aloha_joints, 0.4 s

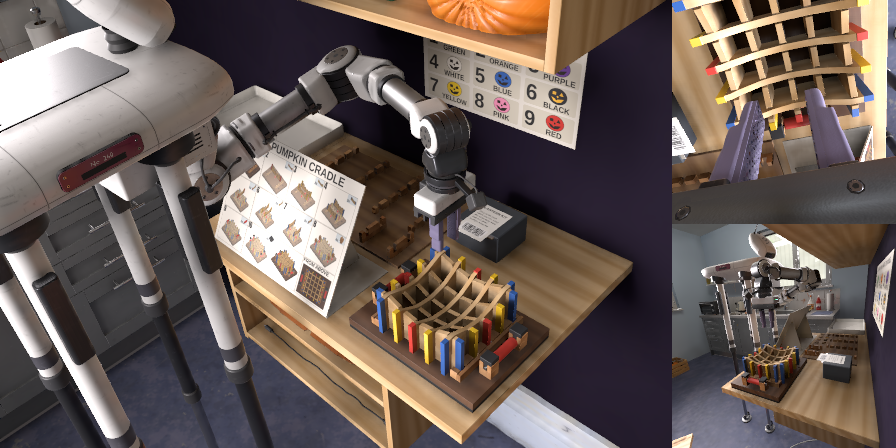R joints 17 109 83 96 70 94 -22, 426 -472 249, 0 0 -100, -100 6 0, 32. Torso joints 681. Base. Camera -325 -1027 1034, 52 59 -62, 68 -72 -11
[0.305, 1.911, 1.457, 1.681, 1.217, 1.642, -0.385, 0.29, 0.681, 0.000, 0.000, 0.000]

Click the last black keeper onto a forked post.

done
